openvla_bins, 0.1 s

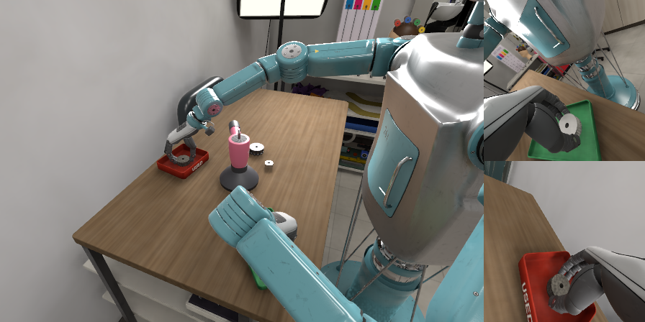R -204 -8 890, -1 81 59, -100 4 -7, 38, tips 15 18 124, 24 71 125, 7 71 125. L 75 197 548, 0 81 59, -65 45 -62, 37, tips 15 -18 124, 21 -70 125, 4 -70 126. Base. Camera 541, 0 -81 -59

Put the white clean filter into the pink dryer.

128 128 128 128 128 128 61 128 127 128 128 128 128 128 129 128 127 123 130 128 128 128 60 128 128 128 128 128 128 128 128 128 128 128 128
